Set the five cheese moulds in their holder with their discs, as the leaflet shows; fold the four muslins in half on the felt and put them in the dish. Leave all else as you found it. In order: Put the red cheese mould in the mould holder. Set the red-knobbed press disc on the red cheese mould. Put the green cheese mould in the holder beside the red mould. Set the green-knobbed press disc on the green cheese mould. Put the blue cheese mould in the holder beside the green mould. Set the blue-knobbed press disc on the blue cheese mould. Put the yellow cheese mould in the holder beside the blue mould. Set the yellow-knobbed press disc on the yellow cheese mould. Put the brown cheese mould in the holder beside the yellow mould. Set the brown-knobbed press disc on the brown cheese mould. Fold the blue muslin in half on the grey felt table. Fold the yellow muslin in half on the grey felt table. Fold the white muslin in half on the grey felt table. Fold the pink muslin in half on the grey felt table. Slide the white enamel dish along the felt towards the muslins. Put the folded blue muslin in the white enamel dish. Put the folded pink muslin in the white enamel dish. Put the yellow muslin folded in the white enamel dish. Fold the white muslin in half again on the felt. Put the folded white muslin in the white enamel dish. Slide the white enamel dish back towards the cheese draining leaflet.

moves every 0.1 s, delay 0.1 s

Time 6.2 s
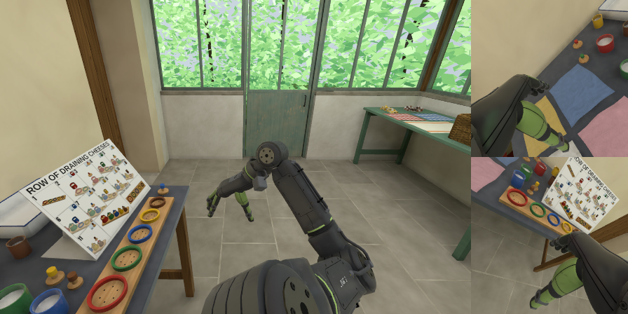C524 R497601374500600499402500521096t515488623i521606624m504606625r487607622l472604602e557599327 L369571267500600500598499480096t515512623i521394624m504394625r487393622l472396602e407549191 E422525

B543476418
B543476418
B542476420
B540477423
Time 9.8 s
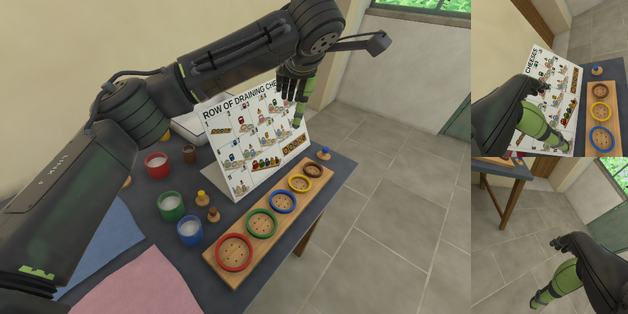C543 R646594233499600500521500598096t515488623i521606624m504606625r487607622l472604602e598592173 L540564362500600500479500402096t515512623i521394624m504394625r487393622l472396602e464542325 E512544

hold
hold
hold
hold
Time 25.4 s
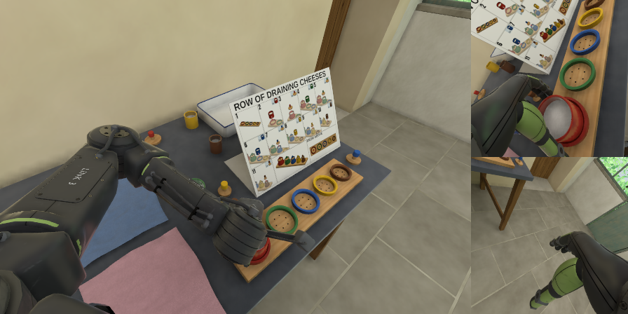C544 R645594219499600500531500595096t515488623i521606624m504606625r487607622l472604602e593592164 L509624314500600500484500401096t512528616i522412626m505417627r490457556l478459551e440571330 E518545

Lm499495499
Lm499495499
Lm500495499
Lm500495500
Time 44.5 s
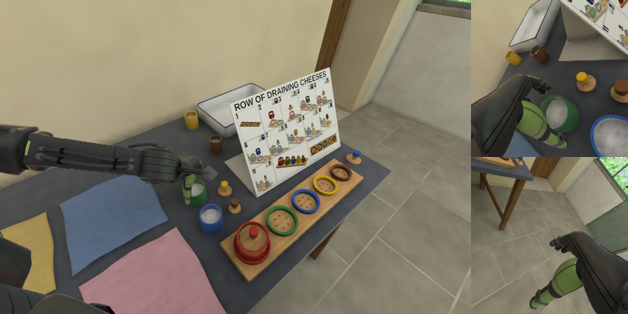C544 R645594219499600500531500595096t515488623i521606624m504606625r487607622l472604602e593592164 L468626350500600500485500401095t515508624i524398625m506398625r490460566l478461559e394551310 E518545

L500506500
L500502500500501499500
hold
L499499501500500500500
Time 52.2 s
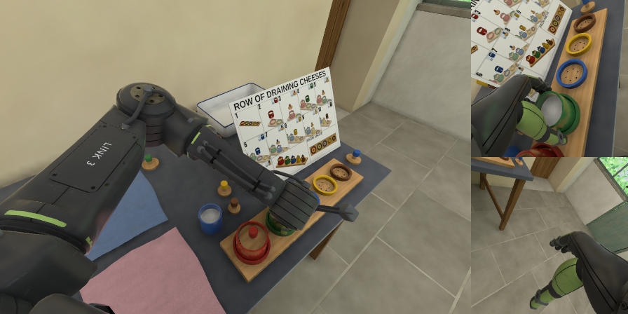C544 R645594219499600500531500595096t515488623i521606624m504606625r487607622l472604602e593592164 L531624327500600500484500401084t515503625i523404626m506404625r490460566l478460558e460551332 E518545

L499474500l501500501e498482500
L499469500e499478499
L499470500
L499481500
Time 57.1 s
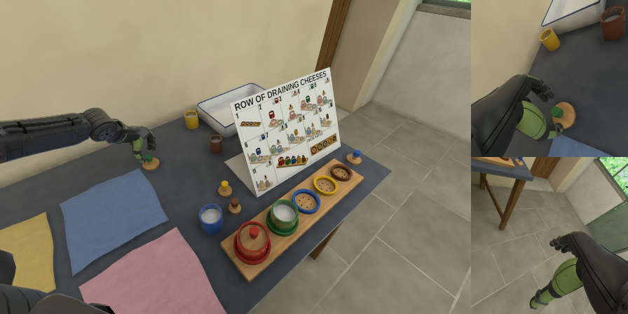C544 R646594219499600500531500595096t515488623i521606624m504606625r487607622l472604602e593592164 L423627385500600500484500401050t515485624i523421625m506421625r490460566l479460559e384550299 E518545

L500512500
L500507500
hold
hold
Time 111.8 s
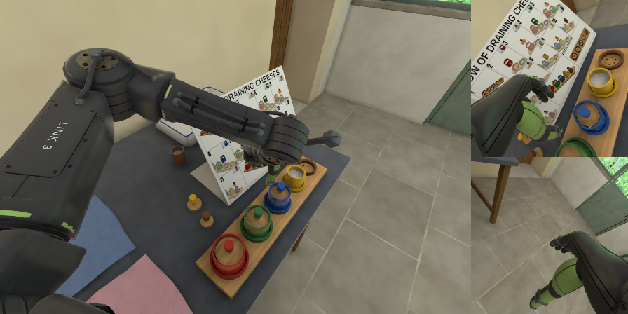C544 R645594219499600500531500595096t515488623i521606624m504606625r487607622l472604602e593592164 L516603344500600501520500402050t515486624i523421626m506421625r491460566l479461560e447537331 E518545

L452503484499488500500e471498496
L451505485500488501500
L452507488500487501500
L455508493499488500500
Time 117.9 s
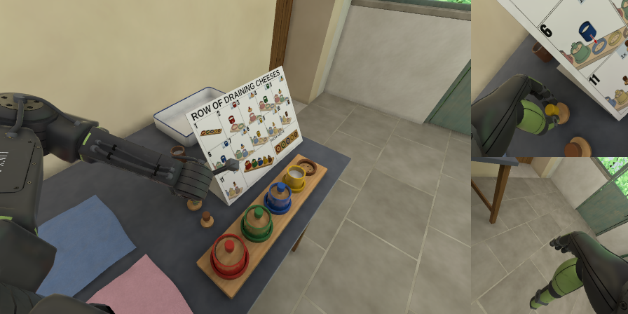C544 R645594219499600500531500595096t515488623i521606624m504606625r487607622l472604602e593592164 L468628343500600500553500415016t515469624i524439626m507438625r490458559l478459553e412551323 E518545

L502463498t501497499r500501502e496480497
L510461492t501495499i499503499m500501499e504480501
L520464486500501500500t501494499i499504499m499502500e516482507
L528471483500502500500t501491498i499505499m499503500r500499498l500499499e526484511
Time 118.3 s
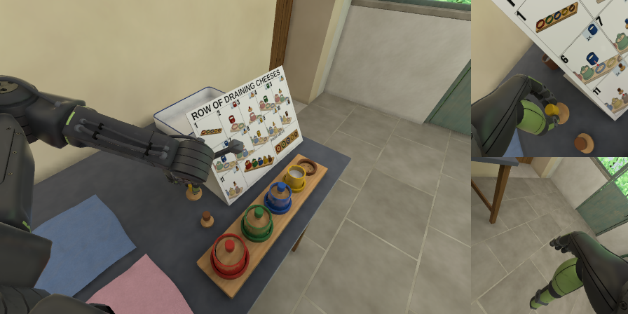C544 R645594219499600500531500595096t515488623i521606624m504606625r487607622l472604602e593592164 L471613340500600500553500415016t515469624i524439625m507438624r490459561l479460555e411543323 E518545

L533477485500504500500t501490497i499506498m500504499l500499498e534485512
L536483491499507500500i499507498r500499497
L538485499499510500500t501495499i500504499m500502499r500499497l500499498
L541488505500511500500t501496499r500499499
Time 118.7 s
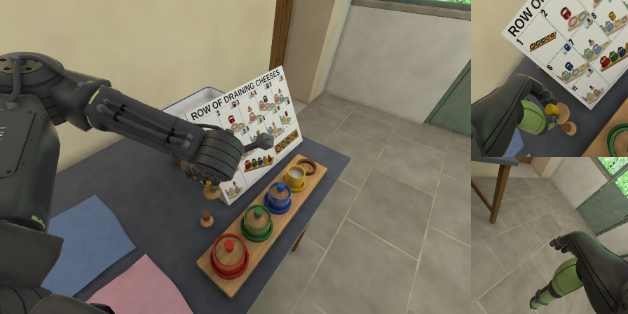C544 R645594219499600500531500595096t515488623i521606624m504606625r487607622l472604602e593592164 L486603335500600500546500411015t515468624i524439626m507439625r490458558l478459553e424537327 E518545

L543490510500512500500m500501499
L544493514500512500500r500500501l501501501
L543495515500512499500t500495499r500501501e530496503
L541498516500511499500t500494499e529497502
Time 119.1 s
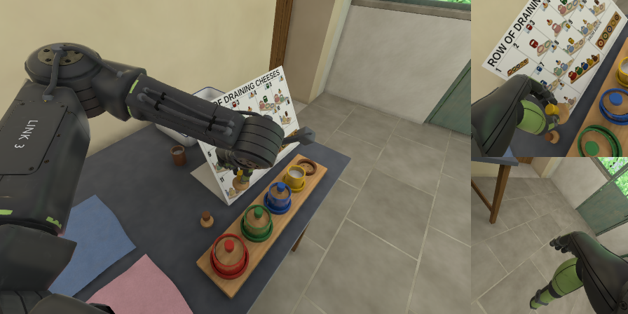C544 R645594219499600500531500595096t515488623i521606624m504606625r487607622l472604602e593592164 L505600340499600500530500405016t515469624i524439626m506438625r490458558l479459553e438535330 E518545

L540499517500511499500t501493498i499505498m500502499e528499501
L539501518500510499500t501492498m500503499r500499499l500499499
L539502520501510499500t501493498
L538502522501510499500r499499498
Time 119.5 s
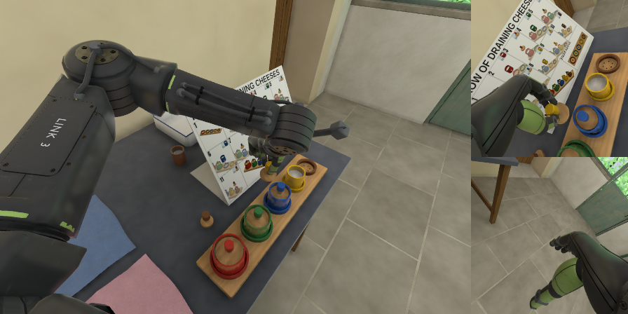C544 R645594219499600500531500595096t515488623i521606624m504606625r487607622l472604602e593592164 L523599347500600499514500401015t515469624i524439625m507438624r490458558l479459553e450535331 E518545

L537504522500510500500t501491498i499505499l500500499
L534508522500509500500
L531512521501508499500
L524514517501506499500t501492498r500499499e520509497
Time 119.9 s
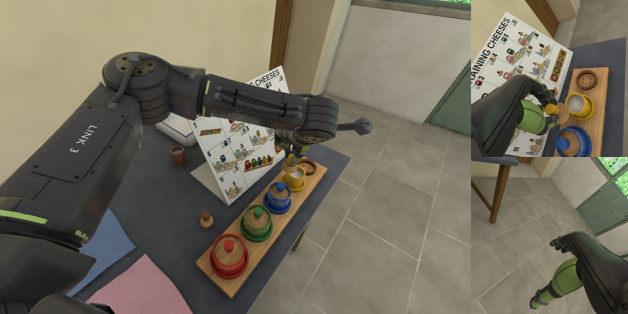C544 R645594219499600500531500595096t515488623i521606624m504606625r487607622l472604602e592592164 L539602357499600499500499400015t515468624i524439626m507438625r490457557l478459552e462539330 E518545

L515514512501504499500t501494498
L506508506t501495499i499504499m500502500
L501503502t501497499i499503499m500501500r500501501l501500501
Lr500501502l501501502
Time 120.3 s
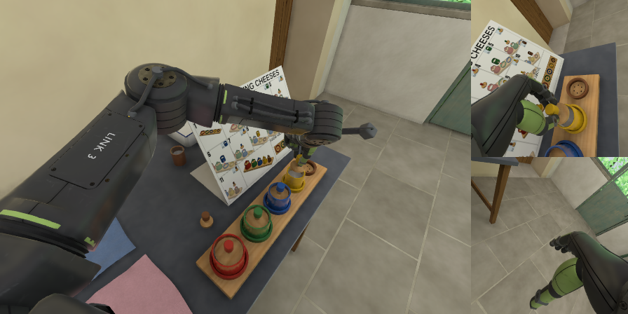C544 R645594219499600500531500595096t515488623i521606624m504606625r487607622l472604602e592592164 L545607361500600500495500400015t515469624i524439626m507438625r490457556l478459551e468542329 E518545

Lr500501503
Ll500501502
hold
L498498500
Lt501495499
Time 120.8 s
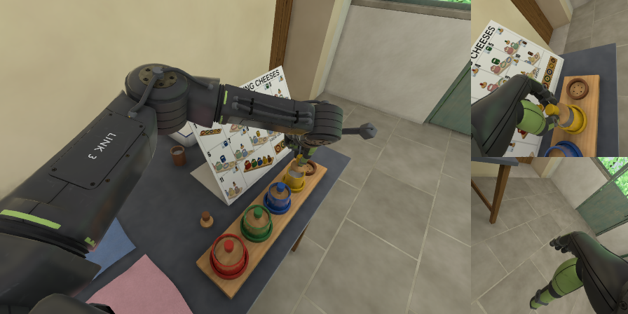C544 R645594219499600500531500595096t515488623i521606624m504606625r487607622l472604602e592592164 L545607361500600500495500400016t515470624i524439626m507438625r490458559l478460554e468543329 E518545

hold
L499499499
Li499504499
hold
L498500499
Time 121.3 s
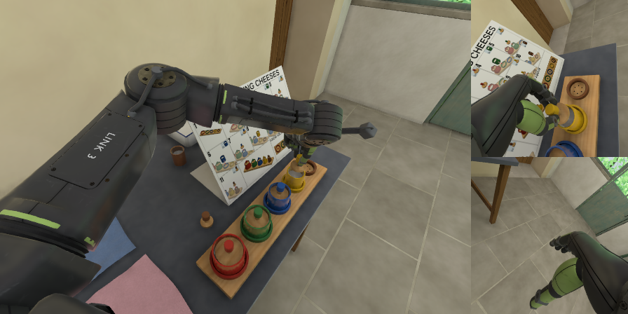C544 R645594219499600500531500595096t515488623i521606624m504606625r487607622l472604602e592592164 L545607361500600500495500400016t515469624i524439626m507438625r490458559l478460554e468542329 E518545

L498502499
L498504499
L498506499
L498508499
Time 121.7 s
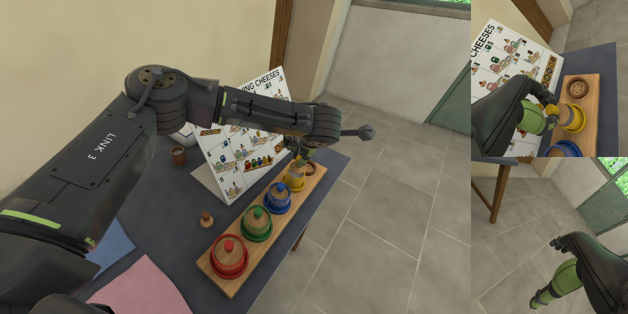C544 R645594219499600500531500595096t515488623i521606624m504606625r487607622l472604602e592592164 L545609361500600500495500400016t515469624i524439626m507438625r490458559l478460554e468543330 E518545

L499509499
L499508500
L499508500
L499508500i500503499
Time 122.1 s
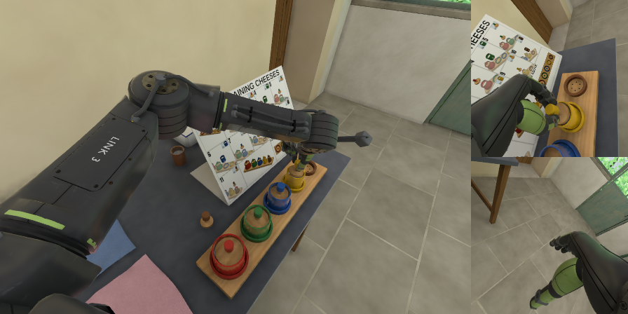C544 R645594219499600500531500595096t515488623i521606624m504606625r487607622l472604602e592592164 L545613360500600500495500400016t515469624i524439626m507438625r490458559l478460554e468545330 E518545

L499508500
L498507500t501496499
L498506500
L499503500
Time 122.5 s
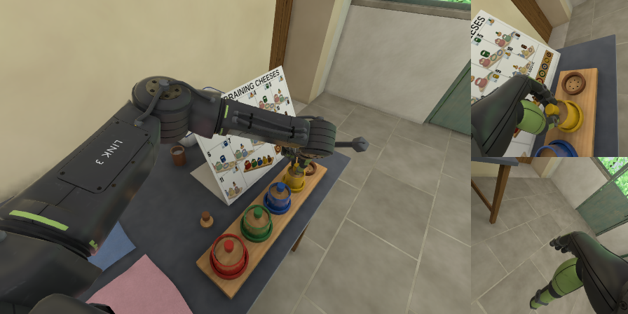C544 R645594219499600500531500595096t515488623i521606624m504606625r487607622l472604602e592592164 L544616360500600500495500400016t515469624i524439626m507438625r490458559l478460554e469548330 E518545

hold
Lt501494499i499504499m500502499
hold
Lr500500499l501499499
Lt500497500i500502500m500501500
Lt500500499i501500500m500500501r500500501l500501500
Lt500502500i500498500m500498500r500500501l500501501
Lt500504500i500495500m500495500
Lt500511500i501487499m500489499r500501501l500500501
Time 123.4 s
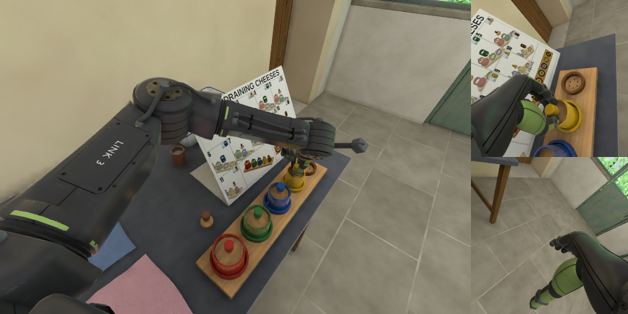C544 R645594219499600500531500595096t515488623i521606624m504606625r487607622l472604602e592592164 L545617361500600500495500400017t515471624i525439626m507438625r490458560l478460554e469548330 E518545

Lt500522500i500477500m500479500r500500502l500500503
Lt500522500i499477500m500478501r500500502
Lt500515500r500500502l500500503
Lm500493500r500500502l501500502
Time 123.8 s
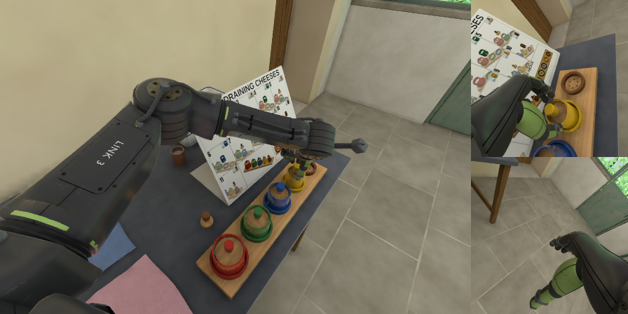C544 R645594219499600500531500595096t515488623i521606624m504606625r487607622l472604602e592592164 L545617361500600500495500400057t515489625i525417626m507418625r490458562l478460557e469548330 E518545

Lr500500502
Lr500500502l501500501
Ll500500501
Lr500501501
Lr500501501
L499494499
L499484499r500501501
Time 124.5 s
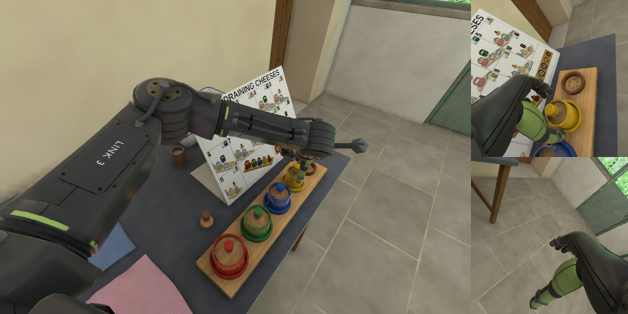C544 R645594219499600500531500595096t515488623i521606624m504606625r487607622l472604602e592592164 L545617361500600500495500400070t515496625i524411626m507411625r490459565l478461559e469548330 E518545

L498477500
L498475500e499484499
L499480499
L500490499
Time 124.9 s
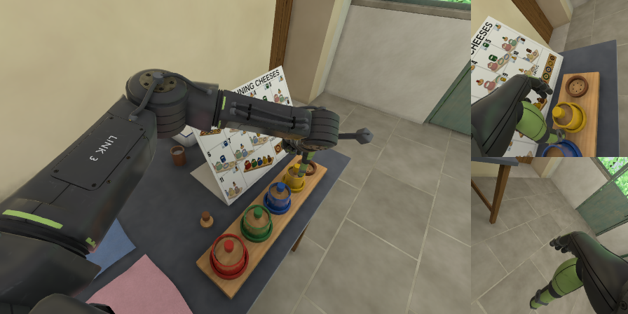C544 R645594219499600500531500595096t515488623i521606624m504606625r487607622l472604602e592592164 L544609361500600500495500400070t515496625i524411626m507411625r490460566l478461559e468544330 E518545

hold
hold
hold
hold
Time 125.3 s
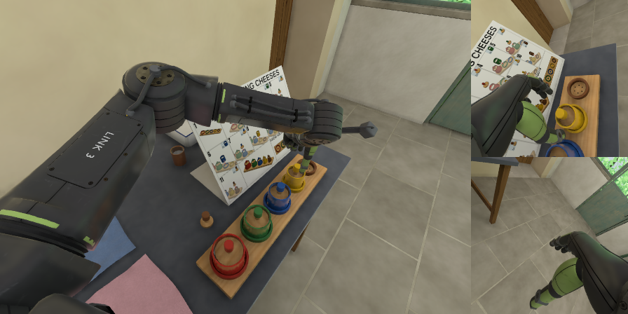C544 R645594219499600500531500595096t515488623i521606624m504606625r487607622l472604602e592592164 L545606360500600500495500400070t515496625i524411626m507411625r490460566l478461559e468542330 E518545

L490498493500498500500
L480497486500496500500
L469495480500494500500
L461495476500492500500
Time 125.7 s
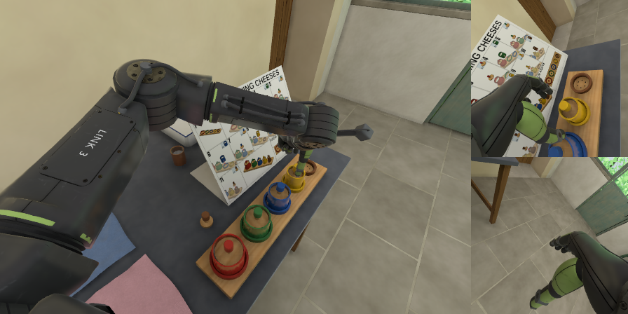C544 R645594219499600500531500595096t515488623i521606624m504606625r487607622l472604602e592592164 L539606356500600500499500400070t515496625i524411626m507411625r490460566l478461559e464541330 E518545

L457495475500491500500e472490502
L456496476499491500500e471491501
L456498477499491500500e472493500
L455499479499491500500e472497499
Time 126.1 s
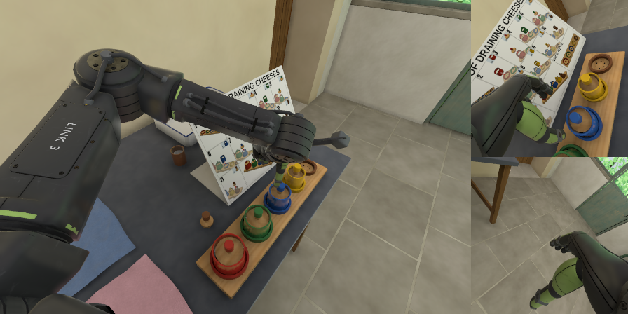C544 R645594219499600500531500595096t515488623i521606624m504606625r487607622l472604602e593592164 L522604346501600500512500401070t515496625i524411626m507411625r490460566l478461559e452538331 E518545

L454500481499491501500
L453501481500492501500
L451502481500492501500
L450503482499491500500
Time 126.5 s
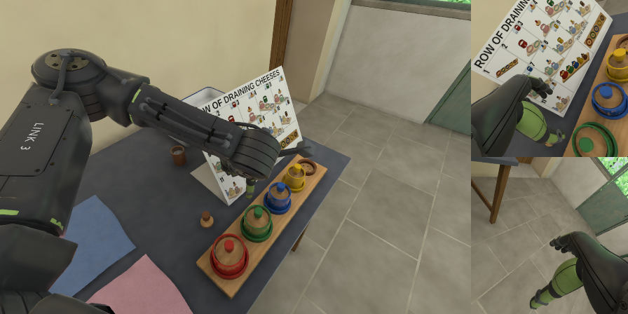C544 R645594219499600500531500595096t515488623i521606624m504606625r487607622l472604602e593592164 L502605337500600501524501403070t515496625i524411626m507411625r490460566l478461559e438537331 E518545

L450504487499491500500e463501490
L451504492500492501500
L453503501500496501500
L454503509499501500500
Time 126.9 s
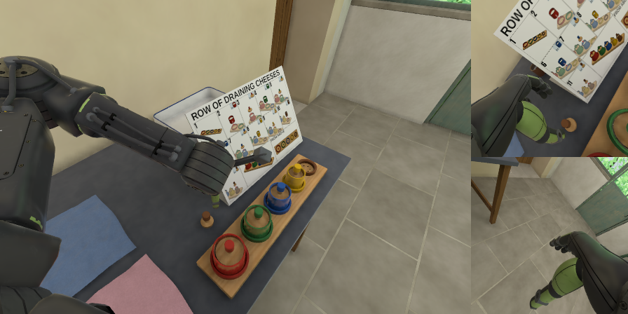C544 R645594219499600500531500595096t515488623i521606624m504606625r487607622l472604602e593592164 L481606332500600501536501407070t515496625i524411626m507411625r490460566l478461559e421538327 E518545

L452502517499506500500
L451501522500510500500e436508453
L452501524501512500500e444511448
L455501525501513500500
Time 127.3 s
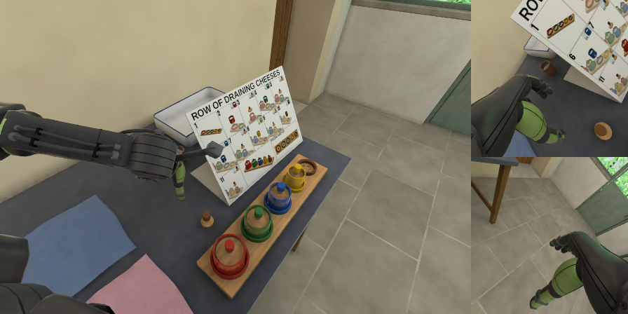C544 R645594219499600500531500595096t515488623i521606624m504606625r487607622l472604602e593592164 L461607340501600500526500403070t515496625i524411626m507411625r490460566l478461559e396542311 E518545

L461501524500513501500
L468501523500514501500
L475502522500515500500
L479502521500516500500
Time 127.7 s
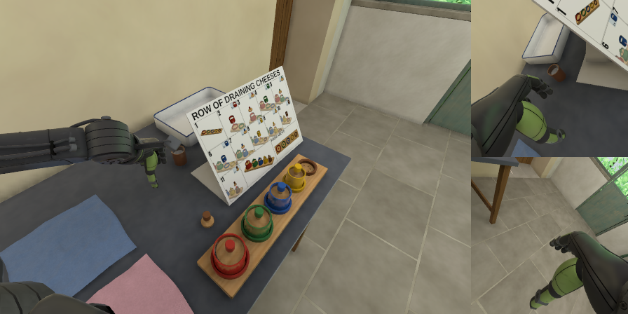C544 R646594219499600500531500595096t515488623i521606624m504606625r487607622l472604602e593592164 L445608350500600500506500400070t515496625i524411626m507411625r490460566l478461559e380548292 E518545

L482503521500516500500
L484503522501516500500
L486503522501516500500
L489503523500516500500
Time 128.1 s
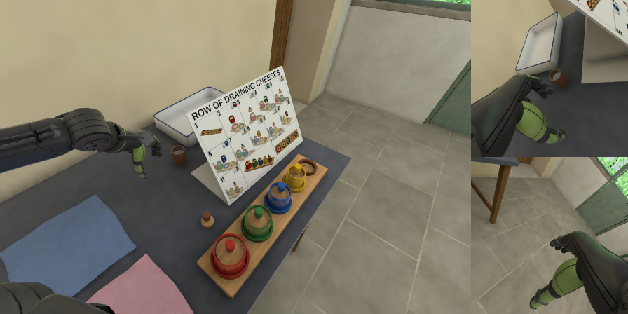C544 R646594219499600500531500595096t515488623i521606624m504606625r487607622l472604602e593592164 L437609359500600500481500402070t515496625i524411626m507411625r490460566l478461559e376551284 E518545

L494504524500517500500
L499505526501517501500
L505505528501516501500
L511506530500515500500e517490529
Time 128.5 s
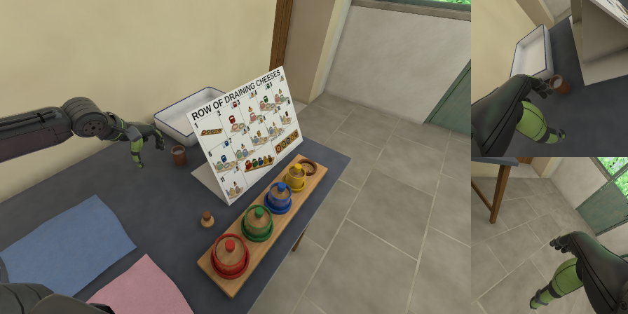C544 R646594219499600500531500595096t515488623i521606624m504606625r487607622l472604602e593592164 L435611369500600500458500409070t515496625i524411626m507411625r490460566l478461559e378550288 E518545

L519508535500515500500e524489537
L525509539501515500500e530492541
L524509534500512500500
L519505526501508500500
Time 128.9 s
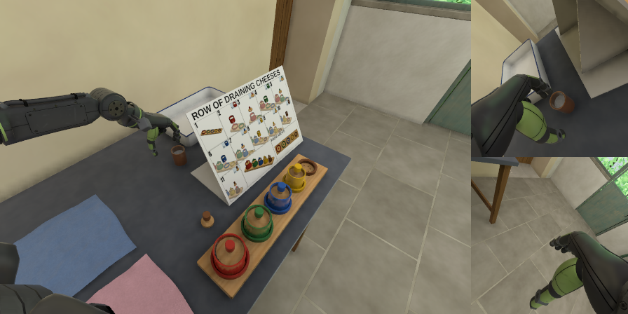C544 R645594219499600500531500595096t515488623i521606624m504606625r487607622l472604602e593592164 L444615384500600500439500421070t515496625i524411626m507411625r490460566l478461559e388546303 E518545

L511503513501504500500
hold
hold
L499499499500500500500
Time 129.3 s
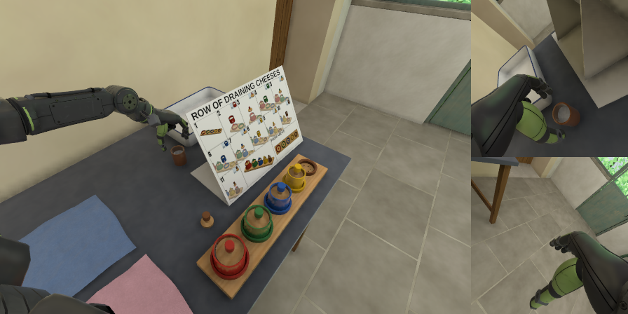C544 R645594219499600500531500595096t515488623i521606624m504606625r487607622l472604602e593592164 L448616389500600500435500424070t515496625i524411626m507411625r490460566l478461559e394547310 E518545

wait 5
L500500500
hold
hold
hold
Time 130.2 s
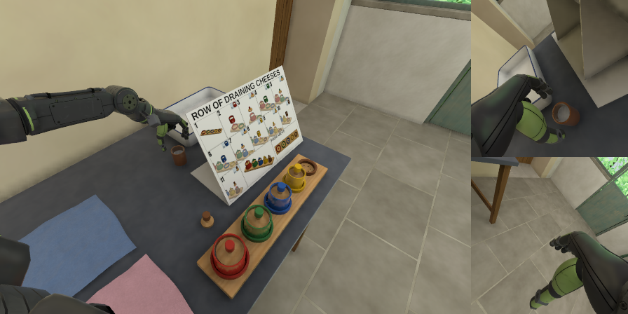C544 R645594219499600500531500595096t515488623i521606624m504606625r487607622l472604602e593592164 L448616389500600500435500424070t515496625i524411626m507411625r490460566l478461559e394547310 E518545

L501504501
L501508502
L501514502
L501518502
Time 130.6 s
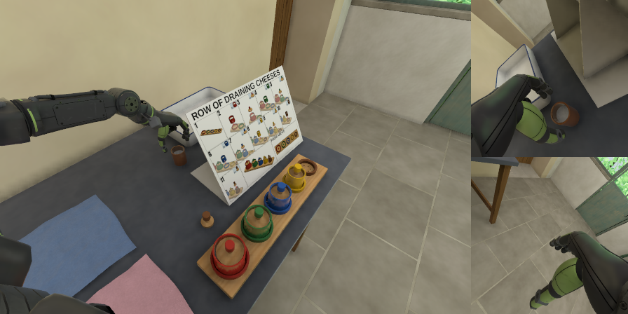C544 R645594219499600500531500595096t515488623i521606624m504606625r487607622l472604602e593592164 L448619390500600500435500424070t515496625i524411626m507411625r490460566l478461559e395547311 E518545

L500520501
L500519500
L500515500
L500511500
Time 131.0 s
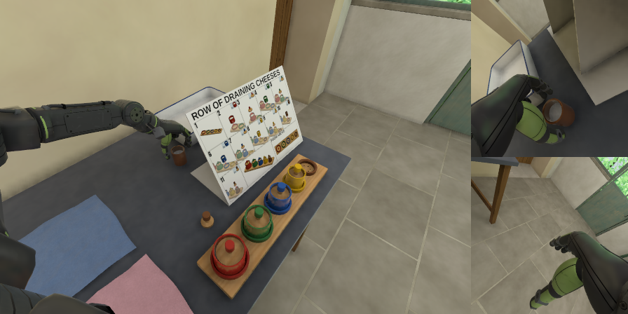C544 R645594219499600500531500595096t515488623i521606624m504606625r487607622l472604602e593592164 L448627390500600500435500424070t515496625i524411626m507411625r490460566l478461559e396551312 E518545

L500505500
hold
hold
Lt500495500i500505500m500506500
Lt500489500i500511500m500512500
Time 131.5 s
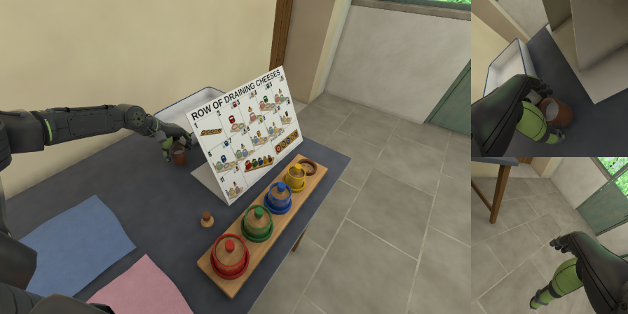C544 R645594219499600500531500595096t515488623i521606624m504606625r487607622l472604602e593592164 L448629390500600500435500424070t515496625i524411626m507411625r490460566l478461559e397552313 E518545

Lt500489500i500511500m500512500
Lt500490500i500505500m500505500
Lt500497500i500505500m500503500
Lt500501500i500502500
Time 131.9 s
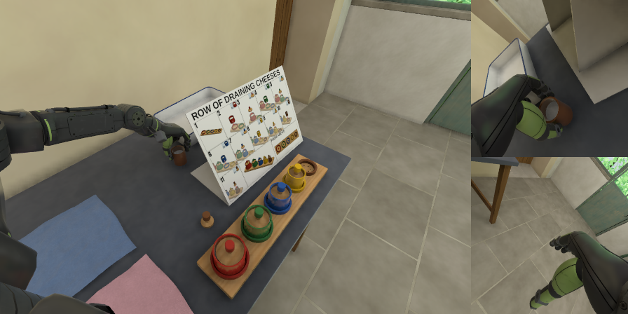C544 R645594219499600500531500595096t515488623i521606624m504606625r487607622l472604602e593592164 L448629390500600500435500424047t515484625i524422626m507423625r490460566l478461559e397552313 E518545

Lt500496499i500505499m499505499r500500499l501500499
Lt501490499i499507499m499507499r500500497l501500497
Lt501486498i499508499m500508498
Lt501488498r500500497
Lt500489498i500506499r500500497l500500498
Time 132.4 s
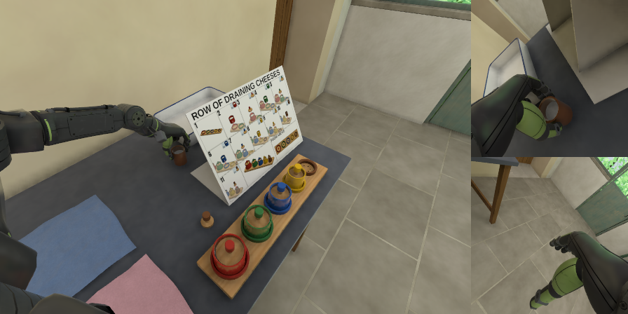C544 R645594219499600500531500595096t515488623i521606624m504606625r487607622l472604602e593592164 L448629390500600500435500424042t515483624i523426625m506426625r490460564l479460557e397552313 E518545

Lt500493499i500504499m500505499l500500498
Lt500495500i500503500m500504500r500500497l500499498
L500498500t500496500i500502500m500502500r500499498l500499498
L499488500t500497500i500501500r500498499l500499500e498493499
